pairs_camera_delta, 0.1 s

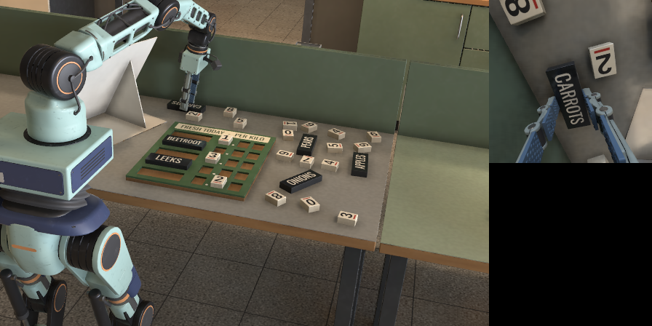R -185 -203 2207, -20 81 54, -32 47 -82, 43. Base. Camera 850, 6 -89 -45

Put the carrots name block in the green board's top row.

position x=+0 y=+0 z=+0 rotation rx=+0.3 ry=+0.2 rz=-0.3 grip=-10 | base forward=+0 left=+0 turn_left=+0.0
